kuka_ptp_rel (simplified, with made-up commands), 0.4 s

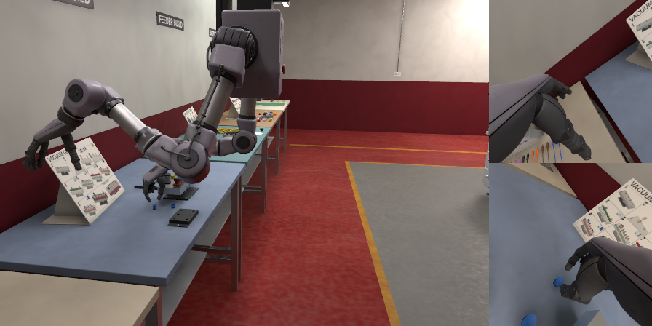R joints -2 -1 91 24 -61 -44, 441 -199 52, 0 0 -100, 79 61 0, 15, tips 15 25 124, 22 68 125, 5 43 74, -11 40 66, -27 38 59. L joints 10 30 120 26 -90 14, 498 375 335, 0 0 -100, -100 0 0, 96, tips 15 12 123, 26 -105 124, 5 -106 125, -16 -106 122, -40 -102 103. Torso joints 689. Base. Camera -138 1378 615, 12 -96 -24, -99 -12 1

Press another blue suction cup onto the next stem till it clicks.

R: PTP_REL {A1 0.85, A2 0.20, A3 -5.31, A4 1.31, A5 4.06, A6 -2.13}
R: GRIP(14.2)
R: SET_thumb({thumb_x 0.0, thumb_y 2.1, thumb_z 0.0})
R: SET_index({index_x 0.2, index_y -1.6, index_z 0.0})
